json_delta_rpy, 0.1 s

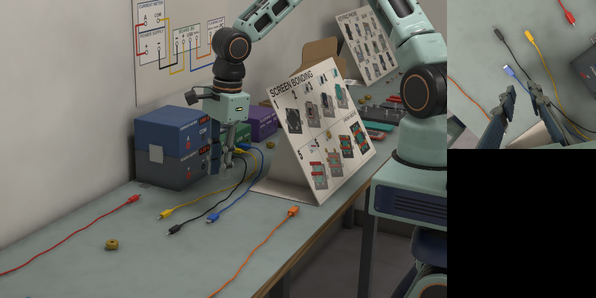R 457 130 110, 7 5 -100, 91 -40 5, 27. Base. Camera -245 1341 659, 47 -82 -34, -87 -50 0

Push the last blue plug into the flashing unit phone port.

{"arm": {"position": {"x": -1.9, "y": 7.4, "z": -4.7}, "rotation": {"roll": 0.1, "pitch": -0.2, "yaw": 5.8}, "grip": 0.19}}
